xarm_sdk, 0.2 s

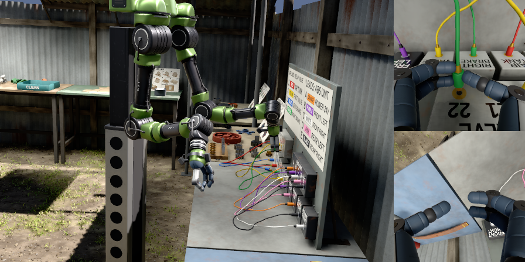R 371 -418 193, 26 -4 -96, 17 99 0, 24, tips 0 -21 129, 12 20 131, -12 20 130. L 577 230 181, 14 1 -99, -10 99 0, 7, tips 0 11 126, 12 -12 129, -12 -13 130. Base. Camera 680 -1820 766, -23 94 -24, 97 25 5
right.set_servo_cartesian([371.3, -418.5, 193.0, 179.7, 15.3, 170.2])
right.set_gripper_position(160)
right.move_thumb(0.0, -21.0, 129.4)
right.move_index(11.5, 19.8, 130.6)
right.move_middle(-11.5, 19.9, 130.3)
left.set_servo_cartesian([577.2, 229.9, 181.4, 180.0, 8.0, -174.1])
left.set_gripper_position(47)
left.move_thumb(0.0, 11.3, 126.4)
left.move_index(11.5, -12.3, 129.4)
left.move_middle(-11.5, -13.1, 130.1)
base.move(0.0, 0.0, 0.0)

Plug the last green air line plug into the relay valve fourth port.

right.set_servo_cartesian([371.1, -418.5, 193.1, 179.7, 15.4, 170.2])
right.set_gripper_position(164)
right.move_thumb(0.0, -20.8, 129.4)
right.move_index(11.5, 20.1, 130.7)
right.move_middle(-11.5, 20.2, 130.4)
left.set_servo_cartesian([586.7, 232.7, 182.8, 180.0, 8.2, -174.1])
left.set_gripper_position(0)
left.move_thumb(0.0, -4.1, 115.8)
left.move_index(11.5, 1.0, 122.0)
left.move_middle(-11.5, 1.6, 121.8)
base.move(0.2, 0.1, 0.0)
